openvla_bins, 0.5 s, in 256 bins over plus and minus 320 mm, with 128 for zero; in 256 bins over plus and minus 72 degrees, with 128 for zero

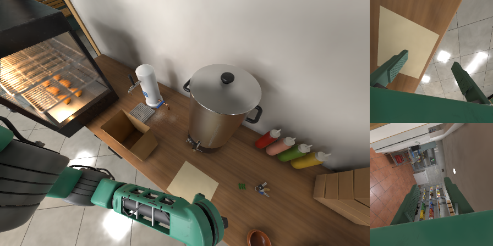R 363 513 -326, 82 50 -30, 0 -51 -86, 56. L 35 349 482, 0 51 86, -42 78 -46, 104. Base. Head 57 59. Camera 686, 0 -51 -86

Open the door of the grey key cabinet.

128 128 128 128 128 128 138 128 128 128 128 128 128 255 130 131 152 128 128
